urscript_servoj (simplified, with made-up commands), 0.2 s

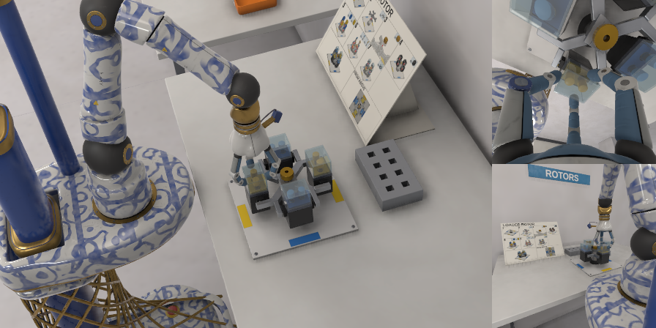R joints -57 15 -81 126 16 53 57, 370 -97 1046, -2 -2 -100, 0 -100 2, 46, tips 0 -29 145, 27 16 146, -28 16 146. Torso joints 582. Base. Camera 187 -1286 2358, 10 68 -73, 96 -26 -11
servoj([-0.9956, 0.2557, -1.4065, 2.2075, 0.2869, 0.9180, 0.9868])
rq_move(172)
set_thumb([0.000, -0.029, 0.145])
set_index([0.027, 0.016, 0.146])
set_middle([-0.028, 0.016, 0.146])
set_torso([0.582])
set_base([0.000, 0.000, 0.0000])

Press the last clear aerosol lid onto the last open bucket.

servoj([-0.9577, 0.2719, -1.3711, 2.2165, 0.3098, 0.9001, 0.9665])
rq_move(199)
set_thumb([0.000, -0.008, 0.137])
set_index([-0.007, 0.002, 0.128])
set_middle([0.006, 0.001, 0.128])
